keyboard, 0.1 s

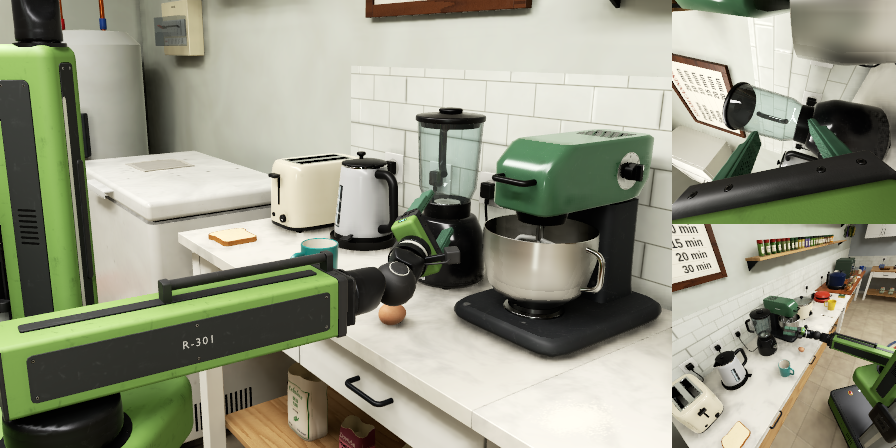R 197 318 1256, 40 -24 89, 48 88 2, 76. Camera 506, 0 26 97, 100 0 0

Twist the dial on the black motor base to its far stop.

esc
